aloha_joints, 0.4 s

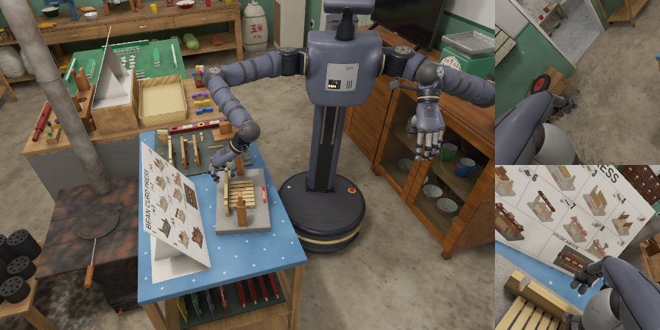R joints 93 59 -103 95 58 -98 116, 544 -435 136, -3 -1 -100, 18 -98 0, 34, tips 15 22 124, 24 72 126, 6 71 125, -10 41 64, -22 40 57. L joints 82 50 -59 118 64 -98 58, 520 200 297, 0 0 -100, -100 0 0, 96, tips 15 12 123, 21 -106 124, 4 -106 125, -13 -107 122, -28 -104 102. Torso joints 661. Base. Camera 1399 -194 957, -74 -13 -65, -13 99 -5
[1.433, 0.879, -1.022, 2.065, 1.109, -1.702, 1.020, 1.00, 0.015, 0.012, 0.123, 0.021, -0.106, 0.124, 0.004, -0.106, 0.125, -0.013, -0.107, 0.122, -0.028, -0.104, 0.102, 1.624, 1.025, -1.795, 1.658, 1.014, -1.707, 2.017, 0.36, 0.015, 0.022, 0.124, 0.024, 0.072, 0.126, 0.006, 0.071, 0.125, -0.010, 0.041, 0.064, -0.022, 0.040, 0.057, 0.661, 0.000, 0.000, 0.000]

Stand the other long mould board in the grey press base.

[1.432, 0.879, -1.023, 2.066, 1.109, -1.702, 1.020, 1.00, 0.015, 0.012, 0.123, 0.021, -0.106, 0.124, 0.004, -0.106, 0.125, -0.013, -0.107, 0.122, -0.028, -0.104, 0.102, 1.643, 1.028, -1.782, 1.662, 1.024, -1.733, 1.999, 0.36, 0.015, 0.022, 0.124, 0.024, 0.072, 0.126, 0.006, 0.071, 0.125, -0.010, 0.041, 0.066, -0.021, 0.040, 0.059, 0.661, 0.000, 0.000, 0.000]
